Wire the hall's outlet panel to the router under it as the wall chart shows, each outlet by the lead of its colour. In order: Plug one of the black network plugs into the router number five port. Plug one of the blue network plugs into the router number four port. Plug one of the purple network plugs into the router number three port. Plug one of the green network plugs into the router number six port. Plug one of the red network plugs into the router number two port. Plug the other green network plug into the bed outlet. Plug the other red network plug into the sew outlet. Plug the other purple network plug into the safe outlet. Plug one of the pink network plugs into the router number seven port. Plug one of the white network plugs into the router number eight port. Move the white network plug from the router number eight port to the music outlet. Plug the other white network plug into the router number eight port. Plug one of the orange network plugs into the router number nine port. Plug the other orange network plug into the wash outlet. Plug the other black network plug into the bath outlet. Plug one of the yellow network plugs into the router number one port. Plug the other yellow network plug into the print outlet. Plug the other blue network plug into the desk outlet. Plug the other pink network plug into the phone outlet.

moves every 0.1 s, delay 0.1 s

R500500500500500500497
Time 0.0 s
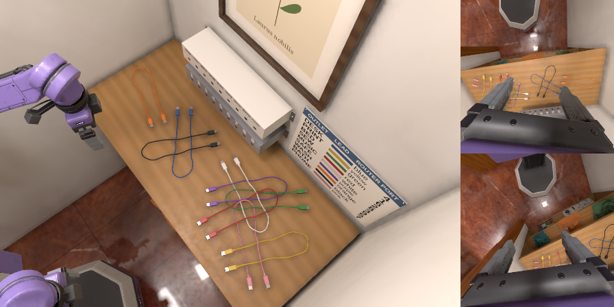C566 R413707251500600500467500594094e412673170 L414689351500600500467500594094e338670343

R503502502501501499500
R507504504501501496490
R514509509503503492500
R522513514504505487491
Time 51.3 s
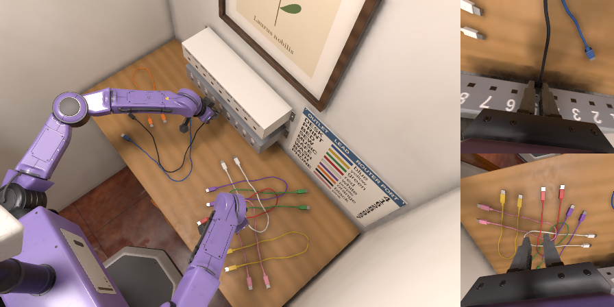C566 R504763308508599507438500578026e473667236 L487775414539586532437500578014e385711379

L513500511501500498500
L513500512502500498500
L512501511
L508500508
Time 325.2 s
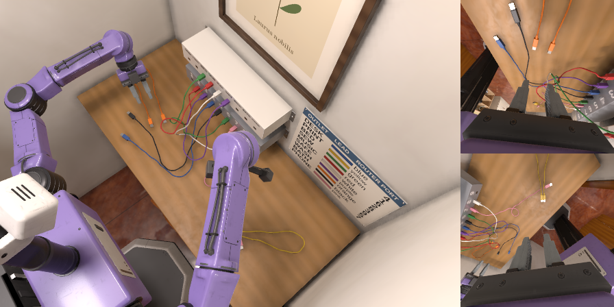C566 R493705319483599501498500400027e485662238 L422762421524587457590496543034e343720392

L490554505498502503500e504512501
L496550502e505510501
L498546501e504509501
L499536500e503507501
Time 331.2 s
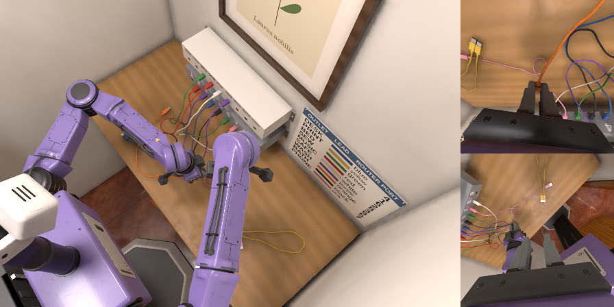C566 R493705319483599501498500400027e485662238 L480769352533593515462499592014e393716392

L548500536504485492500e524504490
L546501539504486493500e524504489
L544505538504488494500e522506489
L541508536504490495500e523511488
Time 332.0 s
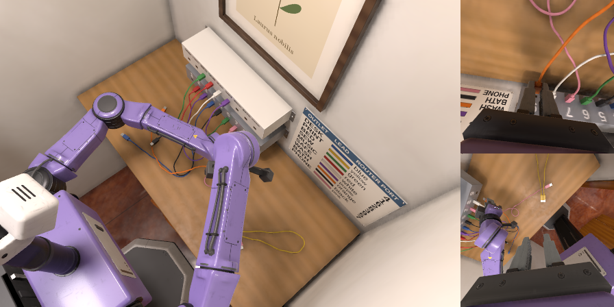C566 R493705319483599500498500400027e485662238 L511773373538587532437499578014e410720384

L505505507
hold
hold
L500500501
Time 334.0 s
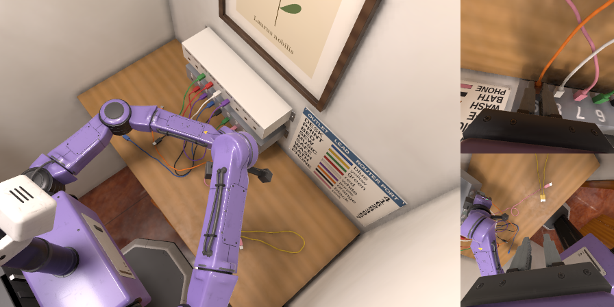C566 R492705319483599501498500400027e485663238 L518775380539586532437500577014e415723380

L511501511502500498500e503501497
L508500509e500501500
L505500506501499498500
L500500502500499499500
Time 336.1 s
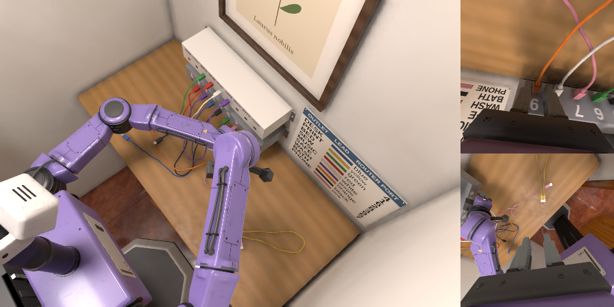C566 R493705319483599500498500400027e485663238 L517773379539587532437500578027e414721381

L481480495
L478485503500500500503
L477493512
L479503518
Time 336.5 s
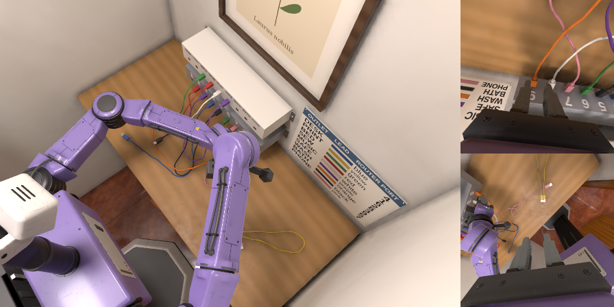C566 R493705319483599501498500400027e485662238 L511766377539586532437500578030e409718384

L485511519
L493517516
L500521511e497514502
L503520506e503513499
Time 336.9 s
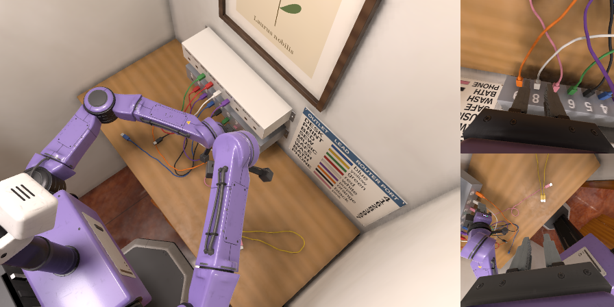C566 R493705319483599500498500400027e485662238 L505769384539586532437500578030e403719388

L503514503
L501508501
L500503500
hold
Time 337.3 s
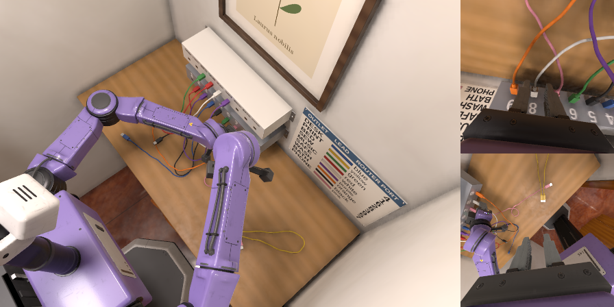C566 R493705319483598500498500400027e485663238 L506775386539587532437500578030e404722388

hold
hold
L502500501
L505500503
L508500506
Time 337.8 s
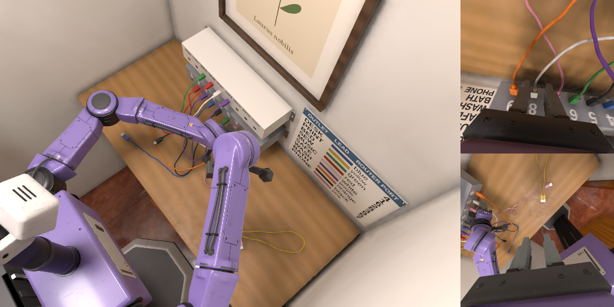C566 R493705319483599500498500400027e485663238 L507775386539587532437500578030e404722388

L511501508499499500500
L510501508
L508500506
L505500503
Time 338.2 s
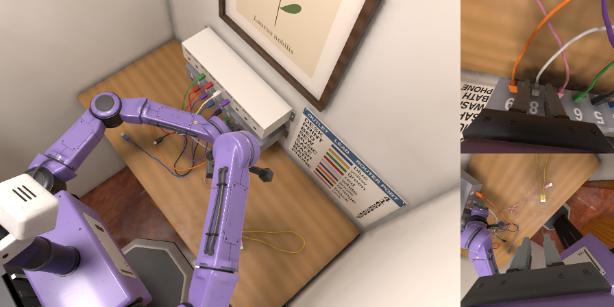C566 R493705319483599500498500400027e485663238 L510775388538587531436500577030e406723386

hold
hold
hold
L500500500500500500470
hold
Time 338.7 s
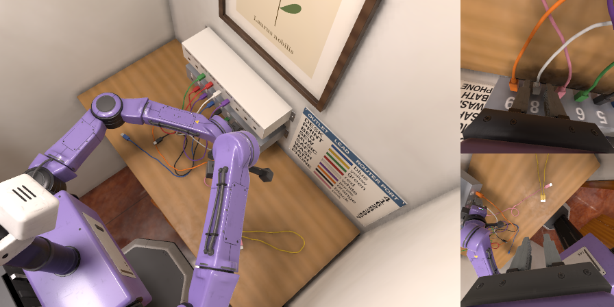C566 R493705319483599501498500400027e485663238 L511775389539587531436501577030e407723386

hold
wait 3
L502499502501500499500
L504500504
L508500507502500498500
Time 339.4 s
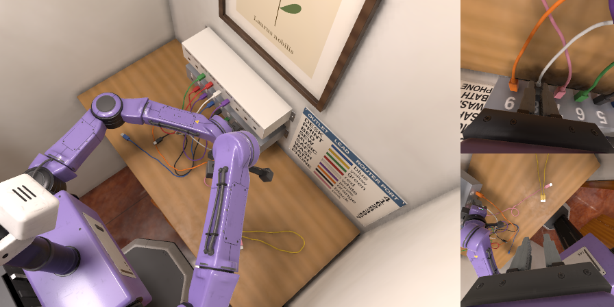C566 R493705319483599500498500400027e485663238 L511775389539587531436501577014e407723386

L511500509
L511500509502500498500
hold
L507500507
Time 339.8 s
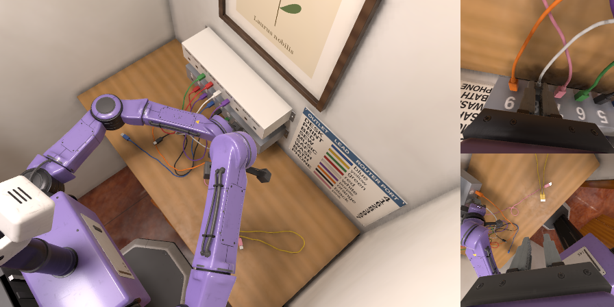C566 R492705319483599501498500400027e485663238 L511775389538587531436500577014e409723385

L504500504501500498500e496502503
L500500501501500499500e494503502
L498499498500500500500
L498499498
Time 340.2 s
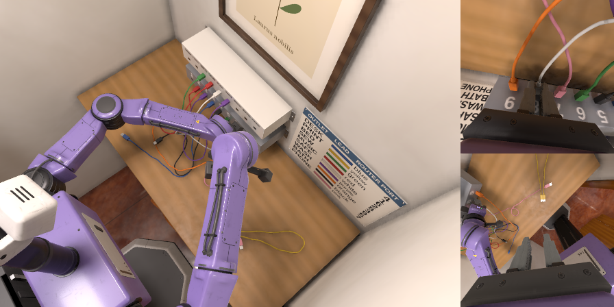C566 R493705319483599501498500400027e485663238 L511775389538587531436500577014e408723385

L498499498
hold
hold
hold
R499499499
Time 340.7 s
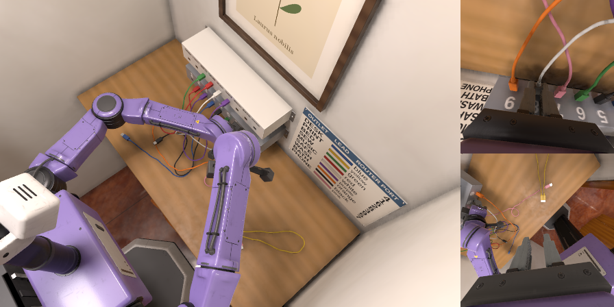C566 R493705319483598500498500400027e485663238 L511775389539587532436500577014e407723386

L498499498500500500513
hold
hold
hold
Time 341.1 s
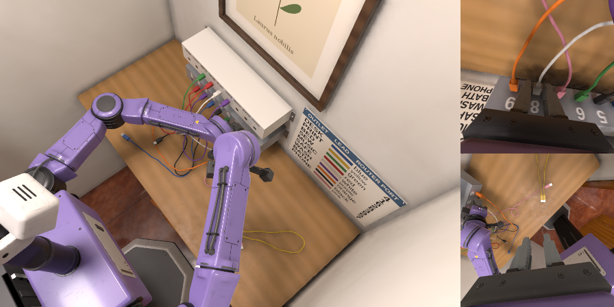C566 R493705319483599500498500400027e485663238 L511775389539587532436500577027e407723386

L500500500
L497495498
L493489494
L486479489
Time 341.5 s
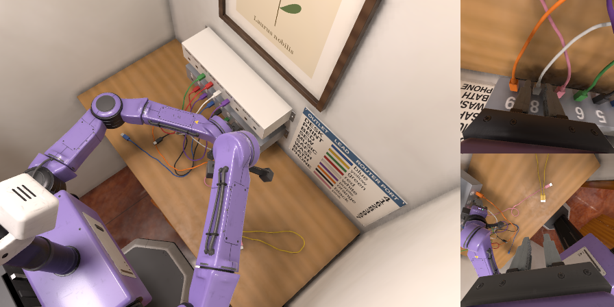C566 R493705319483599500498500400027e485663238 L511775388539587532436500577027e407723386

L481470485500500500495
L478460483e484481507
L478452485499499500490e483478506
L481444492499498500500e487475503
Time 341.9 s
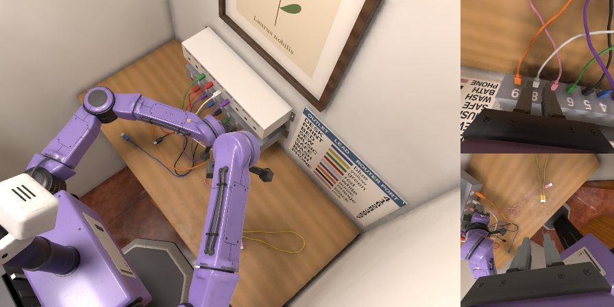C566 R493705319483598500498500400027e485663238 L505765384539586532437500577022e402717388

L484439499500497501495e490472500
L482443507500496501500e488474500
L477451514500494501500e484477501
L465467523500490501500e473485506
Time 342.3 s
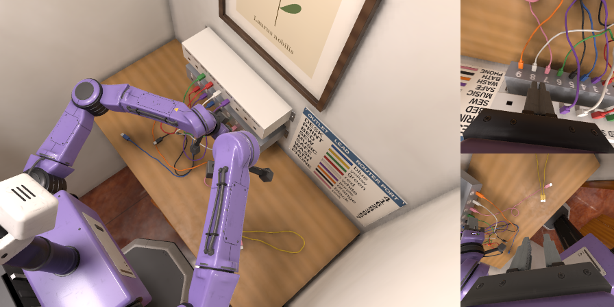C566 R493705319483599500498500400027e485662238 L498745383538586533434501575004e398709389

L455482531500487500500e463492510
L446494536500485500500e456497511
L442501539500484500500e452501510
L441504539500483501500e451505508
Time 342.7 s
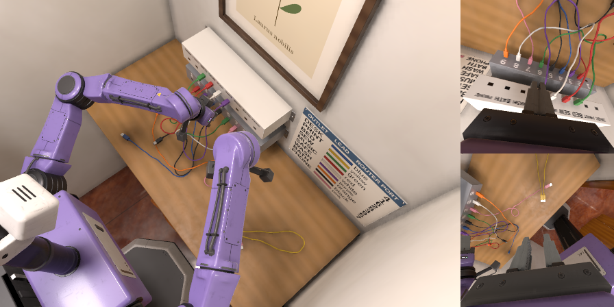C566 R493705319483598501498500400027e485662238 L484737392534586538425501566004e386705392

L441506539499483501500e452506505
L441508539499483501500e452510503
L440509539500483501500e453511500
L440511538500483501500e455514498
